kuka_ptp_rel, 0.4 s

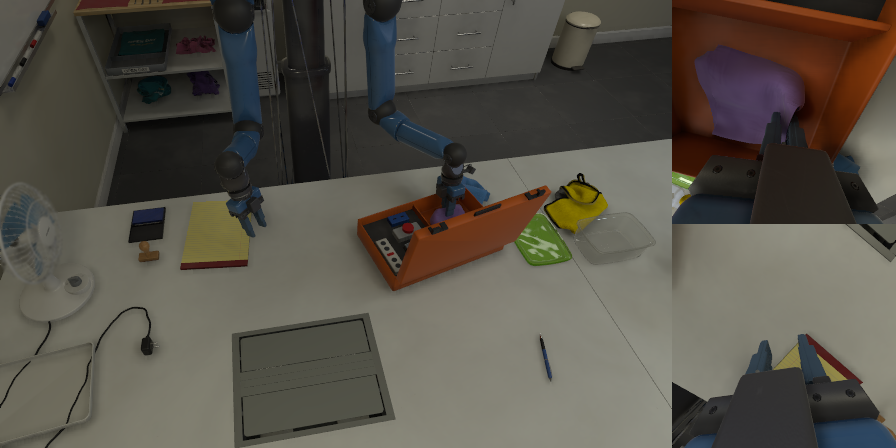R joints 9 5 111 13 -107 -49, 487 -235 150, 18 19 -97, 71 -71 0, 39. L joints 32 -1 98 3 -90 -107, 412 407 33, 14 3 -99, -96 -24 -14, 12. Torso joints 701. Base. Camera 1445 -150 1182, -67 11 -74, 17 99 0

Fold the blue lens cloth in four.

L: PTP_REL {A1 0.05, A2 0.03, A3 3.00, A4 0.02, A5 -3.03, A6 0.10}
L: GRIP(27.1)
